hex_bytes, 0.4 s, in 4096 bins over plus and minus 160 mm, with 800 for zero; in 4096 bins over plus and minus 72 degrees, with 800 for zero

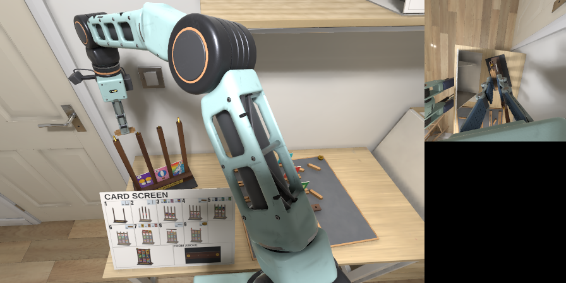R -283 440 491, -8 100 -5, -43 1 90, 12. Base. Camera 830, 0 72 69, 100 0 0

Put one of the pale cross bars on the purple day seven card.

7FE8048CC800800800FFF800800800
